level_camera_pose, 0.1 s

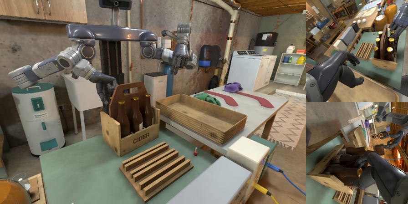R -176 245 638, 38 86 -33, 72 -5 69, 44, tips 14 17 124, 23 77 126, 6 76 125, -10 42 60, -22 40 54. L 109 131 786, -17 98 1, 5 0 100, 45, tips 15 -17 124, 24 -76 125, 7 -77 125, -10 -40 66, -21 -39 59. Base. Camera 463, 1 36 93, 100 -3 0
R456561410538586467572495569044t500500500i500500500m500500500r500500500l500500500 L527533447483598501505500600045t500500500i500500500m500500500r500500500l500500500 B500500500

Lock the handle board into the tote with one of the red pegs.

R456558410538586467572495569044t501501500i500501500r500500503l501500505 L527533447483598501505499600045i500499500r500499500
